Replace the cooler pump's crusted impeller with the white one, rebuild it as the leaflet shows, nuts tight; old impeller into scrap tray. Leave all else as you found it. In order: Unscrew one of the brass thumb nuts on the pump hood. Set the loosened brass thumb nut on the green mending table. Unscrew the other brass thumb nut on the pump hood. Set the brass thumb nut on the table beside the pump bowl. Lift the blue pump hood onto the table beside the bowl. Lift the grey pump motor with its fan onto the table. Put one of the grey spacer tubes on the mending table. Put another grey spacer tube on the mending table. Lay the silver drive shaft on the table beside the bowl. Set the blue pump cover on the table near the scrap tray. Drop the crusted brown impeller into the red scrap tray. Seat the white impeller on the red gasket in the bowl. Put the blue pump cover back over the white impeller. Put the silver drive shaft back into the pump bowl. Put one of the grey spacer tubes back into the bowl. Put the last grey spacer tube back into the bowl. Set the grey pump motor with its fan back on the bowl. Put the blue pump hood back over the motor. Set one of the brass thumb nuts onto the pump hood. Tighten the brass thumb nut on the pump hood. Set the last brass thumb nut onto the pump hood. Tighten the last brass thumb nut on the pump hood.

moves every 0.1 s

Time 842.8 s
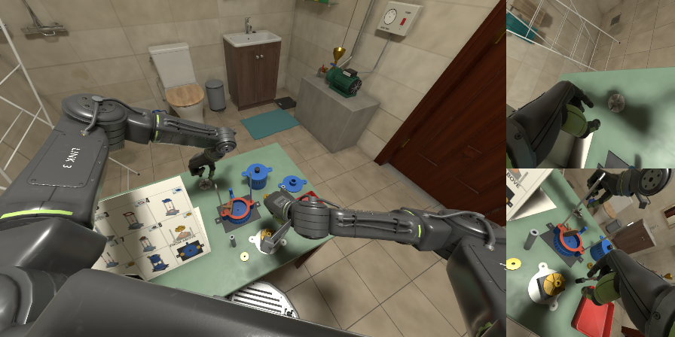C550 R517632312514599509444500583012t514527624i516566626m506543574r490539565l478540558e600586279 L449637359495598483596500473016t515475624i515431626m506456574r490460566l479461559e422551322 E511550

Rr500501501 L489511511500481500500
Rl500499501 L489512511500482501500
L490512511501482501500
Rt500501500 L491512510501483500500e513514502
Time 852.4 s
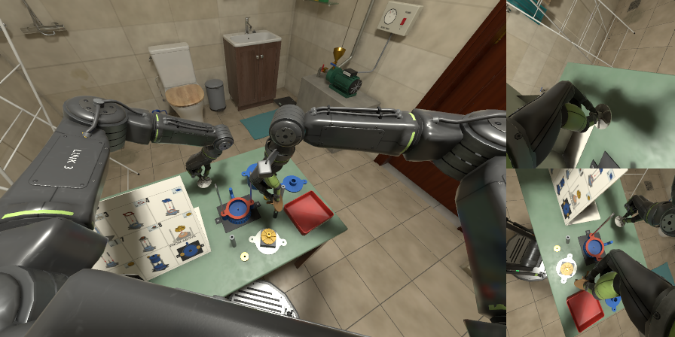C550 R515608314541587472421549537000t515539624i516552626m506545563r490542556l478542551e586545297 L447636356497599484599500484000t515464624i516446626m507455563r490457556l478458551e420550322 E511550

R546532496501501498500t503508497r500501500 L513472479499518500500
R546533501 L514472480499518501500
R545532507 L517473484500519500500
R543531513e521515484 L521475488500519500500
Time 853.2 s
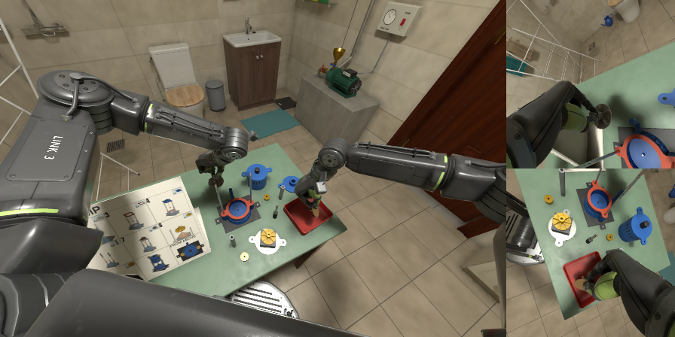C550 R550635324543586472422551537000t516539624i517552626m506545563r490543556l478542551e605558285 L465623346488598487575500434000t515464624i516446626m507455563r490457556l478458551e423541322 E511550

R508515508 L527515486500519499500e520505505
R502515501 L524516482500519499500
R499508499 L522517478500518500500
L520517477500518500500
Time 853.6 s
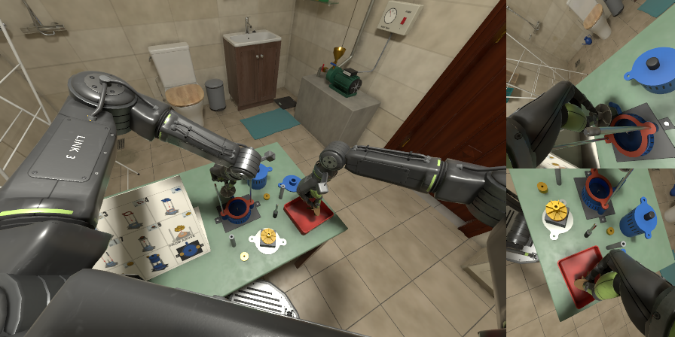C550 R552639326543586472422551538000t516539624i517552626m506545563r490543556l478542551e604561285 L476629340485598490554500416000t515464624i516446626m507455563r490457556l478458551e432542324 E511550

L517520478500514499500
L514522480500508499500
L508521487e516515502
L502518494500501500500
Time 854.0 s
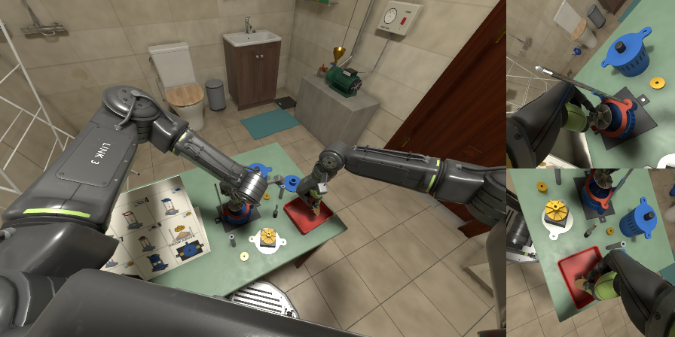C550 R552640327543586472422551538000t516539624i517552626m506545563r490543556l478542551e604561285 L482638332484598493542500409000t515464624i516446626m507455563r490457556l478458551e438549326 E511550

L500510498
hold
hold
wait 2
R499500499 L499499499
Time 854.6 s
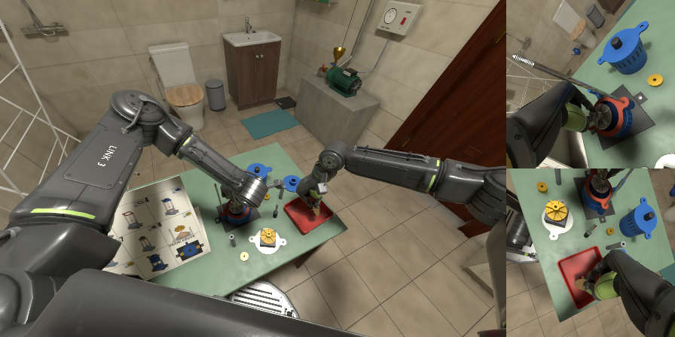C550 R552640327543586472422551538000t516539624i517552626m506545563r490543556l478542551e604561285 L482641332484598493542500409000t515464624i516446626m507455563r490457556l478458551e439551326 E511550

L498499500
R499499500
hold
L500499499
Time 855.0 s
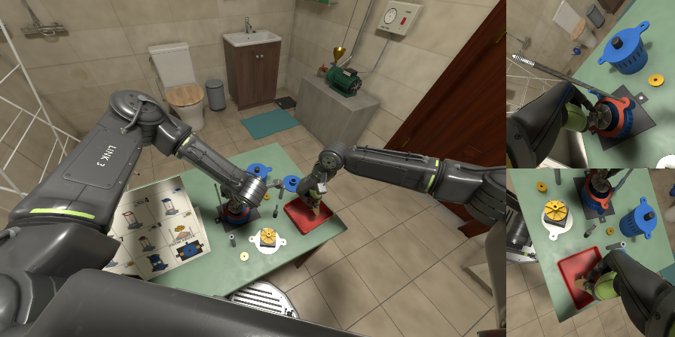C550 R552640327543586472422551538000t516539624i517552626m506545563r490543556l478542551e604561286 L482641332484598493542500409000t515464624i516446626m507455563r490457556l478458551e439550326 E511550

hold
R499504499t501509497e498501501 L500501499501500500500
R499513499e496504502 L501504499502500501500
R500520499 L502506499502500501500
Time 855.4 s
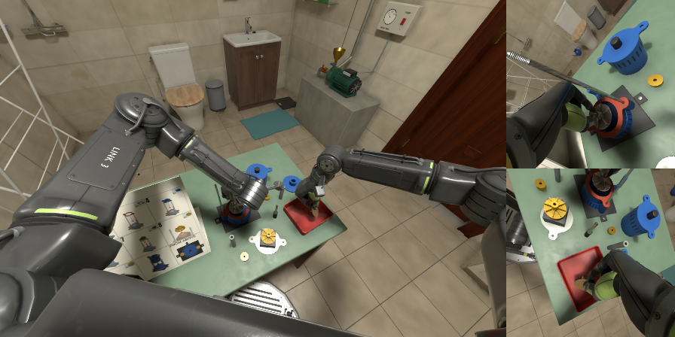C550 R552645327543586472422551538000t515539624i517552626m506545563r490543556l478542551e603562286 L483643332483598494541502409000t515464624i516446626m507455563r490457556l478458551e440552326 E511550

R500523499 L503506499502500501500
R500519499 L502505499502500501500
R499514499 L502506498502500502500
R499508499 L501507498
